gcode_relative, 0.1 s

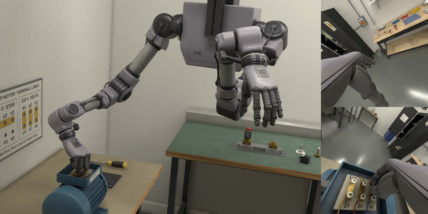R 408 -391 213, 0 0 -100, 18 98 0, 3, tips 15 38 124, 21 56 125, 5 56 125, -11 40 66, -27 38 59. L 565 263 599, 0 0 -100, -80 -61 0, 96, tips 15 12 123, 26 -105 124, 5 -106 125, -16 -106 122, -40 -102 103. Base. Camera 1638 436 883, -89 -37 -26, -40 91 7

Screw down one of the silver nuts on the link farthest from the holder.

T1 G91 G1 X-0.1 Y0.5 Z-0.5 A0.0 B0.0 C-3.7 S0.0
T1 M100 (thumb) 0.3 1.9 -0.6
T1 M100 (middle) 0.0 -1.0 -0.3
